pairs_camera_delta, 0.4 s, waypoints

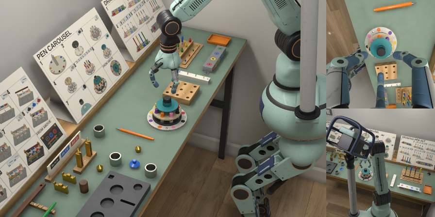R 18 -91 1785, -1 79 61, -46 -54 70, 67, tips 0 -42 147, 36 21 147, -36 21 147. Base. Camera 1187, 0 -79 -61

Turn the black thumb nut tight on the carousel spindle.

position x=+52 y=-58 z=-32 rotation rx=+0.0 ry=+0.2 rz=-0.1 grip=+3 thumb thumb_x=+0 thumb_y=-1 thumb_z=+0 index index_x=+2 index_y=+1 index_z=+0 middle middle_x=-2 middle_y=+1 middle_z=+0 | base forward=+0 left=+0 turn_left=+0.0
